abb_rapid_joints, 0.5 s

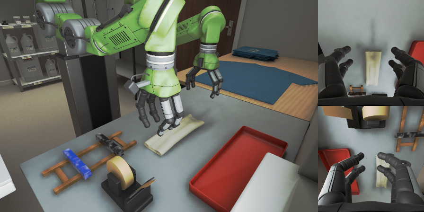R joints -3 10 55 45 123 143 -53, 578 -173 159, -1 0 -100, -100 1 1, 30, tips 19 -23 146, 18 23 146, -18 23 146, -18 -23 147. L joints -4 -12 64 60 123 144 -53, 497 166 124, 0 0 -100, 100 0 0, 95, tips 19 55 146, 18 -56 146, -18 -55 147, -18 55 146. Torso joints 755. Base. Camera 849 -459 425, -60 64 -48, 72 69 1
T_ROB_R: MoveAbsJ [-2.8,10.5,55.2,44.6,123.4,143.2,-53.1], vmax, fine, tool0;
T_ROB_R: g_MoveTo 30.4;
T_ROB_R: Set_thumb [18.6,-23.1,146.5];
T_ROB_R: Set_index [18.4,23.3,146.4];
T_ROB_R: Set_middle [-18.4,23.3,146.4];
T_ROB_R: Set_ring [-18.4,-22.9,146.6];
T_ROB_L: MoveAbsJ [-4.3,-12.4,63.6,60.0,122.9,144.4,-52.7], vmax, fine, tool0;
T_ROB_L: g_MoveTo 94.7;
T_ROB_L: Set_thumb [18.6,55.1,146.2];
T_ROB_L: Set_index [18.4,-55.6,146.3];
T_ROB_L: Set_middle [-18.4,-55.2,146.5];
T_ROB_L: Set_ring [-18.4,55.2,146.4];
Set_torso [754.6];
Set_base [0.0,0.0,0.0];

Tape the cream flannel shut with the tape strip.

T_ROB_R: MoveAbsJ [5.8,34.4,35.5,33.8,132.7,130.1,-51.8], vmax, fine, tool0;
T_ROB_R: g_MoveTo 30.7;
T_ROB_R: Set_thumb [18.6,-23.5,147.1];
T_ROB_R: Set_index [18.4,23.5,146.5];
T_ROB_R: Set_middle [-18.4,23.4,146.5];
T_ROB_R: Set_ring [-18.4,-23.6,146.7];
T_ROB_L: MoveAbsJ [-4.3,-12.4,63.9,59.8,122.6,144.6,-52.9], vmax, fine, tool0;
T_ROB_L: g_MoveTo 95.0;
T_ROB_L: Set_thumb [18.6,55.3,146.2];
T_ROB_L: Set_index [18.4,-55.8,146.5];
T_ROB_L: Set_middle [-18.4,-55.9,146.4];
T_ROB_L: Set_ring [-18.4,55.8,146.2];
Set_base [-0.1,0.0,0.0];
